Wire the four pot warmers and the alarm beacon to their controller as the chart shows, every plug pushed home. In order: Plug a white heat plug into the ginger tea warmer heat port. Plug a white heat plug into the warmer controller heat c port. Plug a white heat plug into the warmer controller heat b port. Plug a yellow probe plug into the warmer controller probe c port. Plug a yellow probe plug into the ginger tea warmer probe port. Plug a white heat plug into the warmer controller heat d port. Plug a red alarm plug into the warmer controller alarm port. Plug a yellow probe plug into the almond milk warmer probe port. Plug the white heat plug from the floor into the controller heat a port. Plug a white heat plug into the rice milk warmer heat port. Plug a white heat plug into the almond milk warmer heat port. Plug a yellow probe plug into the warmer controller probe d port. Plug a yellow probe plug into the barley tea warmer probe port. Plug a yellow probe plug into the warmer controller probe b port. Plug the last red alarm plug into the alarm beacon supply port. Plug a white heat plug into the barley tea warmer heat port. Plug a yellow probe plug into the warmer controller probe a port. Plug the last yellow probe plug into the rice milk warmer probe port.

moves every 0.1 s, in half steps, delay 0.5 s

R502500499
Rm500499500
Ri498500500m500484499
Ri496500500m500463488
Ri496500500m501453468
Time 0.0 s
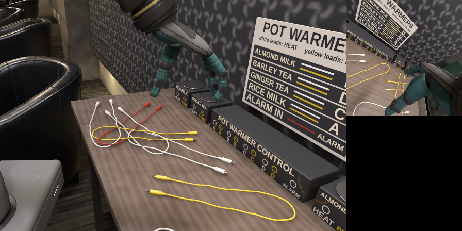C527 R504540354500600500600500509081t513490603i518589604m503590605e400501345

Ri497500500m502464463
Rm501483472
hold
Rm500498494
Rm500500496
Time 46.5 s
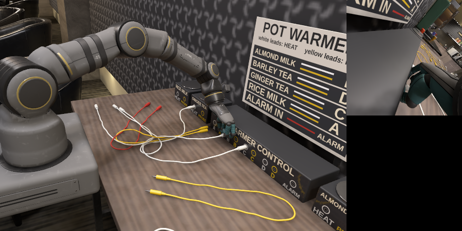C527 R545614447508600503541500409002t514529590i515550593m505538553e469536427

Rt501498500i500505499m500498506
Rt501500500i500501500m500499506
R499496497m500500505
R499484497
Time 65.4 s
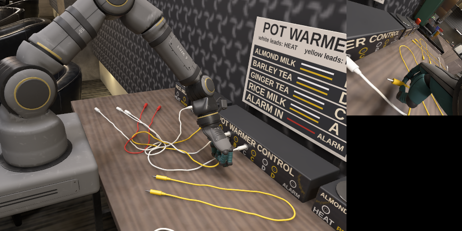C527 R535618409508599506544502410000t514529590i516546591m506538553e464513417

Rt500498500i500502500
Rt500493501i499509500m500499504
Rt500495501m500499506
Rt500497500m500499506
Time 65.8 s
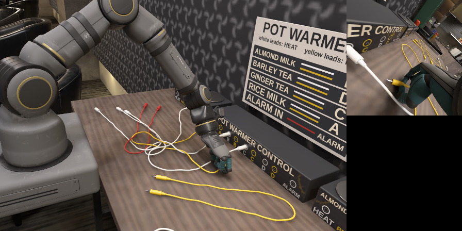C527 R535620408509599505544500410002t514528590i516547592m506538553e464517420

Rm500500505
R500498500i499501500m500500504
R500486500
R499470497
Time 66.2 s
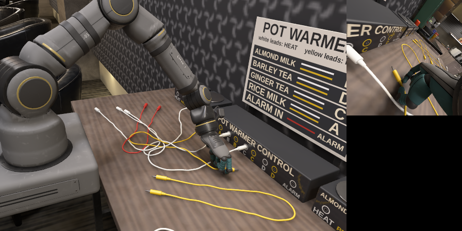C527 R535620408509599505544500410010t514523591i515555591m506536557e464516420

R489444481
R480430468
R481446471
R490474484500500500500
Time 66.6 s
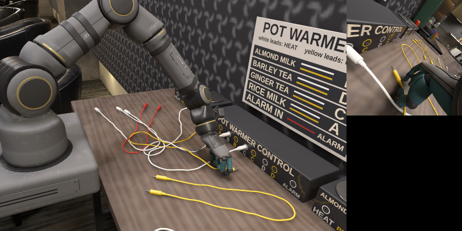C527 R535619409509599505544500410011t514523591i514556591m506536562e464516420

hold
hold
hold
hold
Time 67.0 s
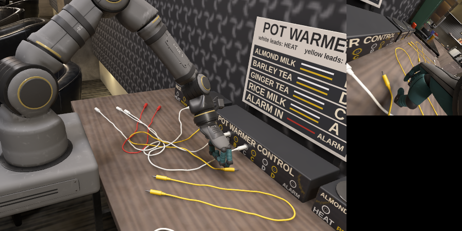C527 R532608404509599505544500410011t514523591i514556591m506536562e459508415

hold
hold
hold
hold
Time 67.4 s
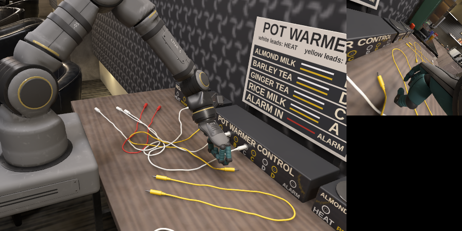C527 R532608404509599505544500410011t514523591i514556591m506536562e459507415

hold
hold
R502492501500510500500
R504488502500522500500
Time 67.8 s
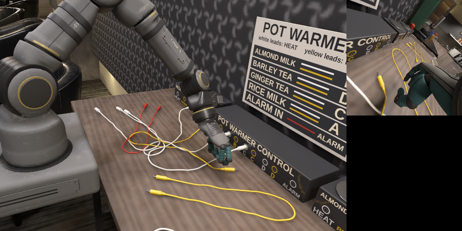C527 R532608404509599505544500410011t514523591i514556591m506536562e459507415

R509490504500538500500
R514496509500550500500
R514504511500556500500
R515508510500554500500
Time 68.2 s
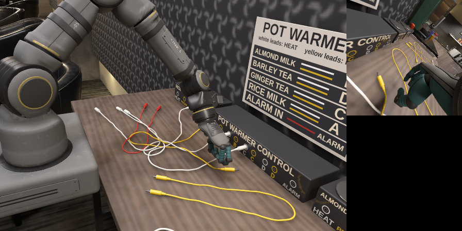C527 R532607404510599504541500409011t514523591i514556591m506536562e459507415

R512512508500542500500
R509512504500528500500
R504508502500514500500
hold
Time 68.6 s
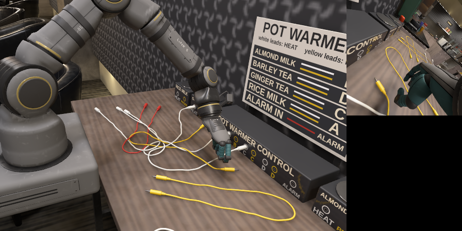C527 R534607405511599502515500401011t514523591i514556591m506536562e463512417

hold
hold
R511510505
R522524510
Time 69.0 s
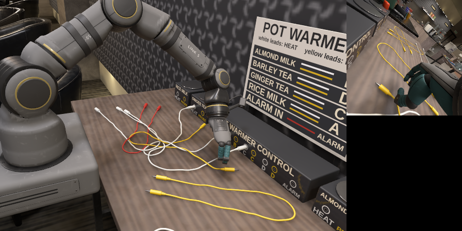C527 R536609406511599499493500400011t514523591i514556591m506536562e467518418

R525540512
R522548509502498501500
R514544507
R508536502
R502524501500500500500
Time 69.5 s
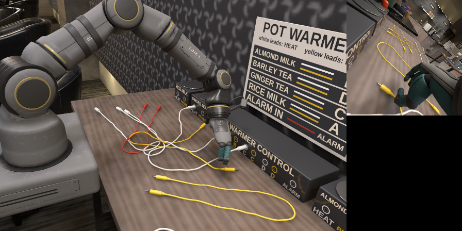C527 R538611407511599499493500400011t514523591i514556591m506536562e469521419

R500516500
hold
hold
hold
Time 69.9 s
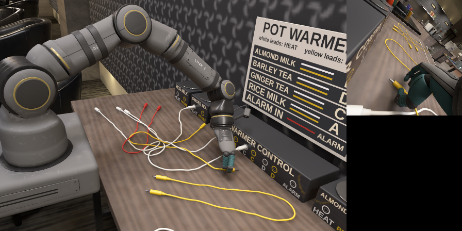C527 R541619409510599500494500400011t514523591i514556591m506536562e472528420

Rt501505500i501495500
hold
hold
Rt500502500i500495500
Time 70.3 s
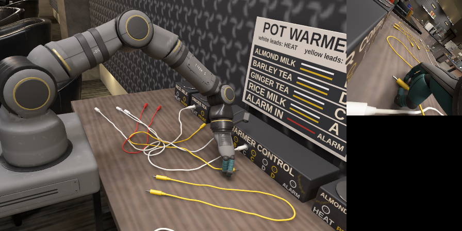C527 R541621409510599500494500400011t514523591i514556591m506536562e473529420

Ri500495500
Rt500501500
Rt500498500i500499500
Rt500500499i500499499
R501500498t501503498i501496498m500500498
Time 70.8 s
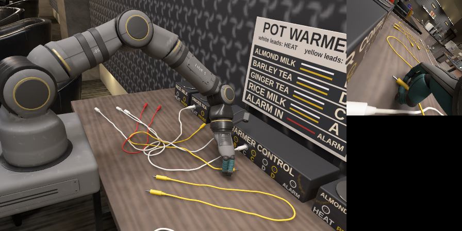C527 R541621409510599500494500400004t515527591i515551591m506536562e473529420

Rt500505497i501495497m500500497
hold
Rt500506498i501494498m500500497
hold
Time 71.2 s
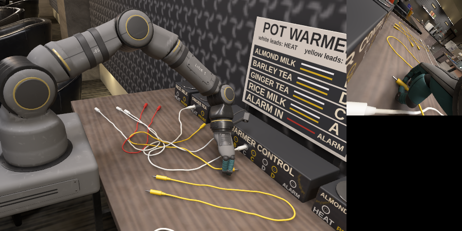C527 R541621409510599500494500400003t515527591i515548592m506536562e473529420

Rm500500497
Rt501506498
Rm500500497
R500494500t502510495i502491494
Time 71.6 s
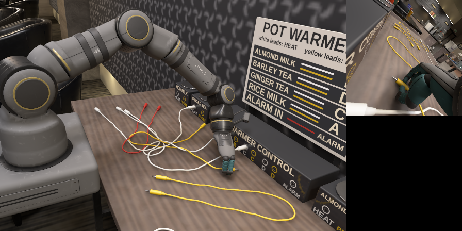C527 R541621409510599500494500400001t515528590i516547591m506536559e473529420

R500488500t502515492i503486491
R501472498500498500500t502516491i503485490m500501498
R499450497500496500500
R498438499506484501500
R497438501513462502500i503485489e470422470
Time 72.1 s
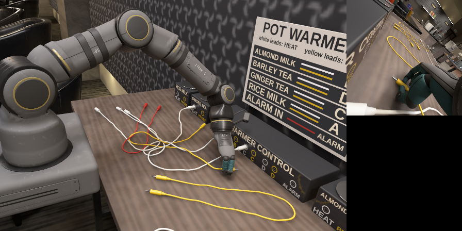C527 R541621409510599500494500400001t515528590i516546592m506536555e473529420

R499456502519444502500
R498480504522436504500
R497502505520444505500
R498512504513460504500
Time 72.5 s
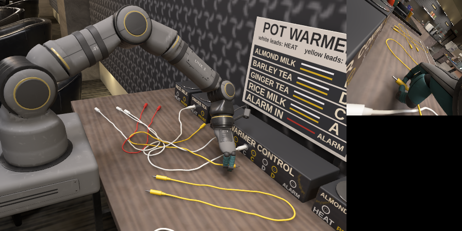C527 R541613409510599501498501400000t515529590i516546591m506537553e470523419

R499514502507476503500
hold
R500502500502496501500
hold
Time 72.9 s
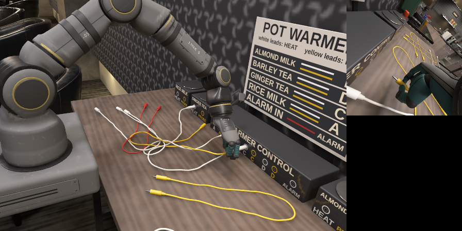C527 R540608410505599516533514407000t515529590i516546591m506537553e466511412

R501500498
hold
hold
R513506504
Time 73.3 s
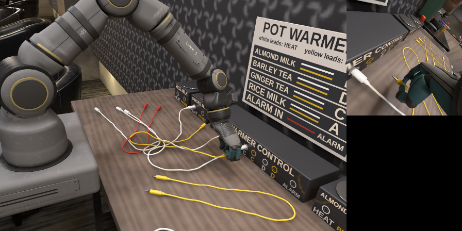C527 R540610411501598520543517412000t515529590i516546591m506537553e466510410

R530512512
R548520521
R555522524500502500500
R553516523
R546510520
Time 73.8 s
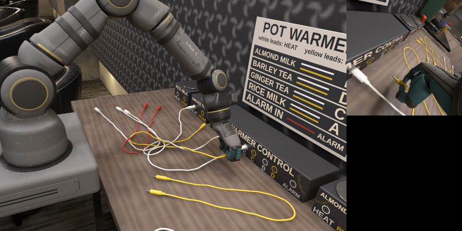C527 R540610411501598520543517412000t515529590i516546591m506537553e467511410

R532502516
R522500509
R513498504
R509500504
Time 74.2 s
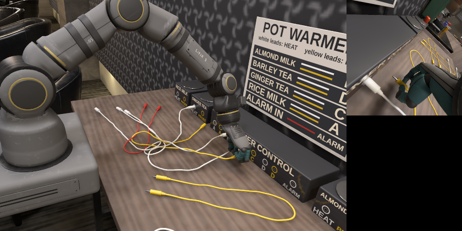C527 R550614415501598520542517411000t515529590i516546591m506537553e473519411

R509500504
R507500503
R505498503
hold
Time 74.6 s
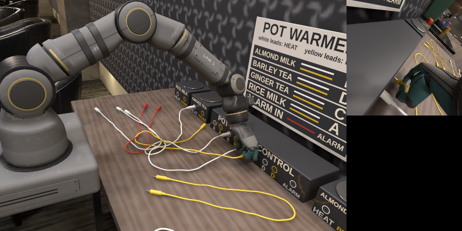C527 R554615417501598520542517411000t515529590i516546591m506537553e476524412

hold
R504500502
hold
hold
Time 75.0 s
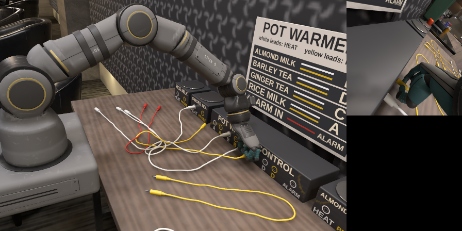C527 R555615418501598520542517411000t515529590i516546591m506537553e476525412

hold
R508498506
R512498508
R515500510
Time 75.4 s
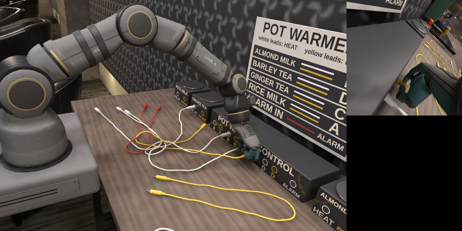C527 R555615418501598520542517411000t514529590i516546591m506537553e476525412

R515500510
R516498512t503515493i503484488
R516498512
hold
hold
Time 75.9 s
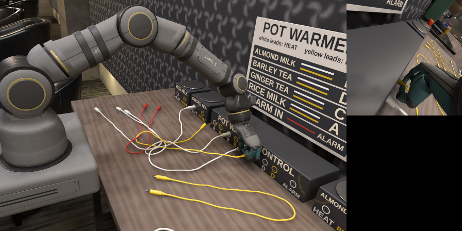C527 R556615419501598520542517411000t514529590i516546591m506537553e477526412

hold
hold
hold
R502500505
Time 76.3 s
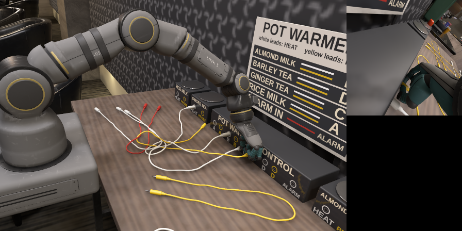C527 R558615419501598520542517411000t513529590i516546592m506537553e478528412

R498500504t503511495i502487492
R497500501t501504499i501495498
Rt500499500i500501500
Rt499499500
Rt499498499i499501499
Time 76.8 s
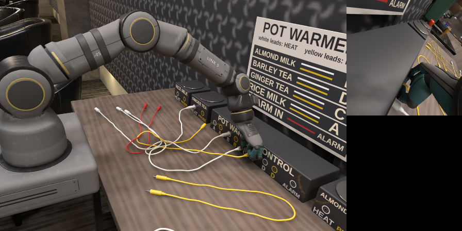C527 R558615419502598520542517411000t514530590i516546592m506537553e477528412

Rt500498499i500502499
Rt499494501i499506499m500500501
Rt500495501i499507500m500499505
Rt501498501m500499506
R500500500i499502500m499499506
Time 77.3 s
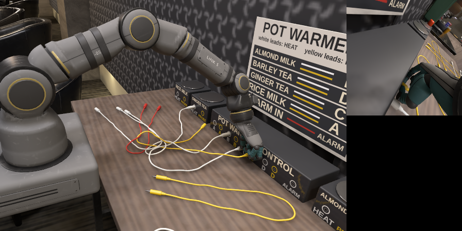C527 R558614420501598520542517411003t513528590i516549592m506537553e477527412

R500498500t502500500m499500505
R498486499i500499500
R496470498t501498500i500501500
R489454495t500499500
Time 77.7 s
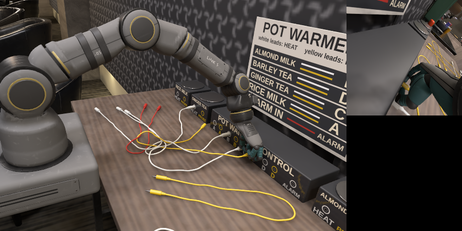C527 R558615420501598520542517411010t513523590i515555591m506536557e477527412

R484448492
R469452496497492501500
R454460509496484498500
R433468541493474497500
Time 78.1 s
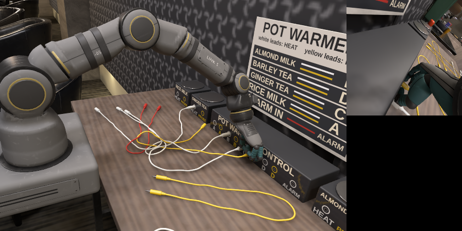C527 R557612420501598520542517411010t515523590i514555591m505536562e476526412

R419476572492466494500
R415484597492462494500
R419492607492462494500
R425502613492462494500e453490533
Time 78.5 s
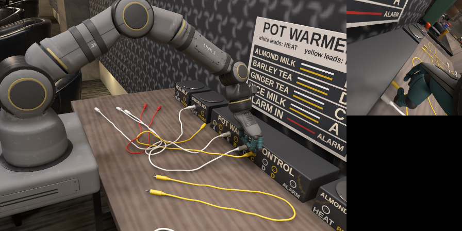C527 R552604420501598519547516413011t515523590i514556591m505536562e471516411

R432512614493462492500
R441524609493462492500
R449534600495464493500
R466538570496472494500
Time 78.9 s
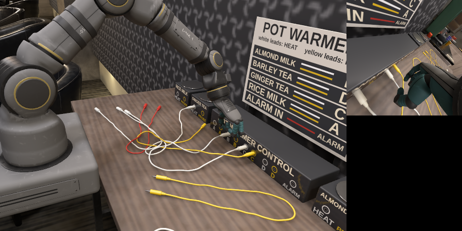C527 R539600433502599515563511423011t515523590i514556591m505536562e459508417

R484534541498480495500
R497522516
R500510504
hold
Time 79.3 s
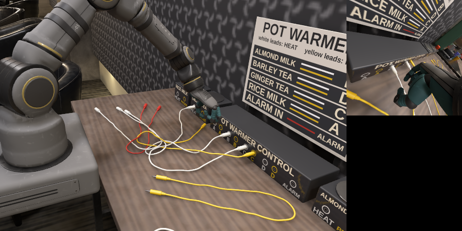C527 R525604456504599510582502443011t515523590i514556591m505536562e452510424

hold
hold
R502510510500498500500
R500522522500496500500
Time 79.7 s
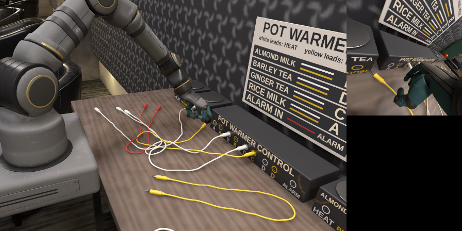C527 R523609461505599509587500451011t515523590i514556591m505536562e451513428

R500536527500494500500
R499544524500494500500
R502544514
R502540505
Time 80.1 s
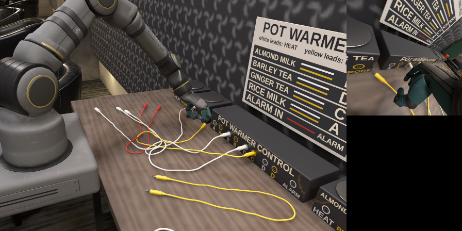C527 R523610462505599509587500451011t515523590i514556591m505536562e451513428

R502526501
R499516497
R492508494
R485504490
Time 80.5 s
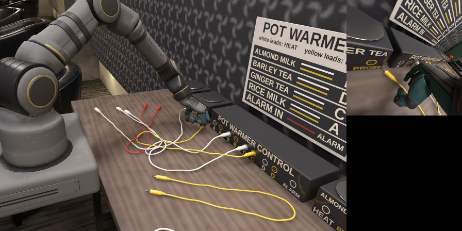C527 R523618466505599509589500454011t515523590i514556591m505536562e452519432

R477502487
R476500486
R483492489i499500501
R492480494
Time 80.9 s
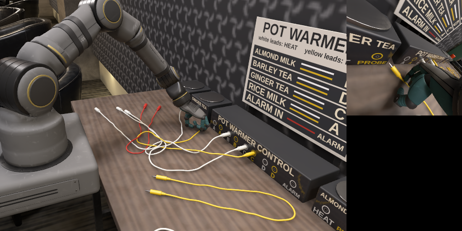C527 R523621466505599509589500454011t515523590i515556591m505536562e452522433

R509456495i499500501
R522440495
R534444494i500499500
R537460493i500500499
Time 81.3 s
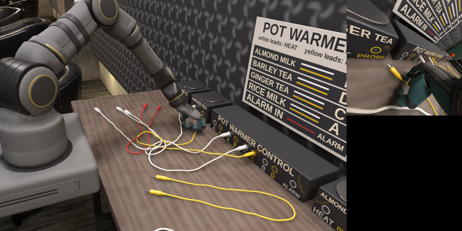C527 R519621464505599509589500454011t515523590i514556591m505536562e450519433

R528478493
hold
hold
hold
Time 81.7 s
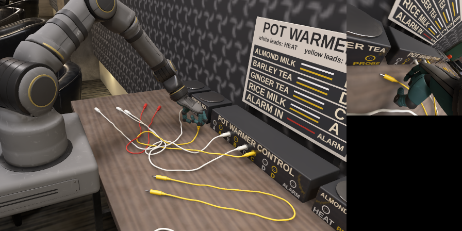C527 R522612464505599509589500454011t515523590i514557592m505536562e450514429

R502512510
R506526521
R506542525
R506546521502502501500
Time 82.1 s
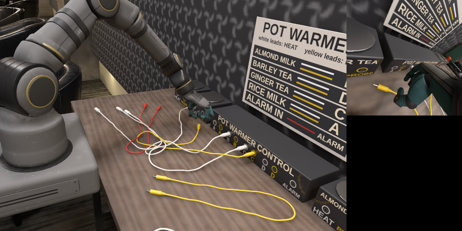C527 R525609463505599509589500454011t515523590i514557591m505536562e452514428

R504534511
hold
hold
hold
R500506500500488500500
